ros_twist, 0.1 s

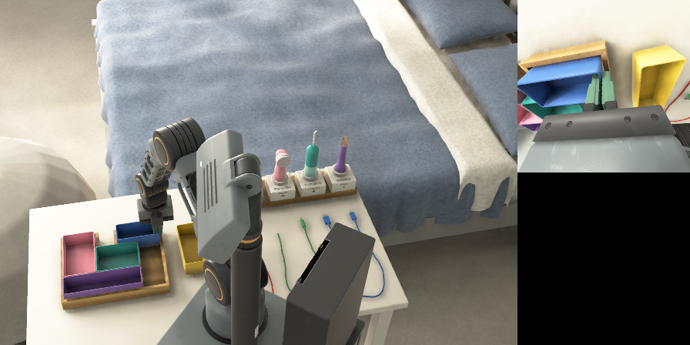R 437 -196 868, 1 0 -100, -74 -67 0, 2. Base. Camera -405 783 2334, 34 -63 -70, -87 -49 3

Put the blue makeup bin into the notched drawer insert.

twist: {linear: {x: 0.002, y: -0.003, z: -0.023}, angular: {x: 0.00, y: 0.00, z: 0.00}}
gripper: {position: 0.000}
cmd_vel: {linear: {x: 0.000, y: 0.000}, angular: {z: 0.00}}
